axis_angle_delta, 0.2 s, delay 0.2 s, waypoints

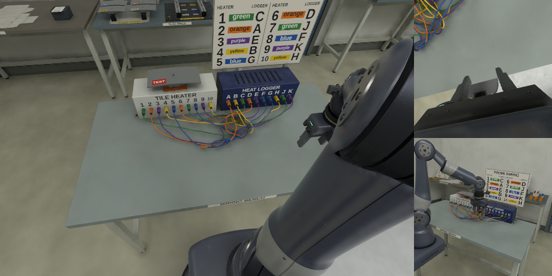R 349 -220 170, 17 0 -99, 1 -100 0, 59. Base. Head -9 50. Camera 16 160 648, 63 -11 -77, -15 -99 1

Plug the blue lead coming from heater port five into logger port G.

done
